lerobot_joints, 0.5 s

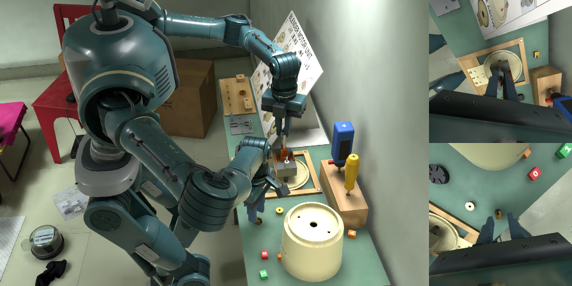R joints 87 62 -116 127 -109 69 -73, 329 -243 844, 0 0 -100, -61 -79 0, 30. L joints 75 8 -80 87 75 -97 136, 438 -32 931, 0 0 -100, 86 -51 0, 12. Torso joints 409. Base. Camera 217 -1039 1734, 2 78 -63, 99 -8 -7
{"right_j1.pos": 87.2, "right_j2.pos": 61.8, "right_j3.pos": -115.8, "right_j4.pos": 126.9, "right_j5.pos": -109.2, "right_j6.pos": 68.8, "right_j7.pos": -73.3, "right_grip.pos": 27, "left_j1.pos": 75.3, "left_j2.pos": 8.2, "left_j3.pos": -80.0, "left_j4.pos": 87.2, "left_j5.pos": 74.7, "left_j6.pos": -96.8, "left_j7.pos": 136.2, "left_grip.pos": 11, "t1.pos": 408.6, "forward.pos": 0.0, "left.pos": 0.0, "turn_left.pos": 0.0}

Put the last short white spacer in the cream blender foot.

{"right_j1.pos": 87.2, "right_j2.pos": 61.8, "right_j3.pos": -115.8, "right_j4.pos": 127.0, "right_j5.pos": -109.2, "right_j6.pos": 68.9, "right_j7.pos": -73.3, "right_grip.pos": 27, "left_j1.pos": 74.3, "left_j2.pos": 7.8, "left_j3.pos": -80.4, "left_j4.pos": 86.9, "left_j5.pos": 74.2, "left_j6.pos": -96.2, "left_j7.pos": 136.3, "left_grip.pos": 0, "t1.pos": 408.6, "forward.pos": 0.0, "left.pos": -0.1, "turn_left.pos": 0.0}
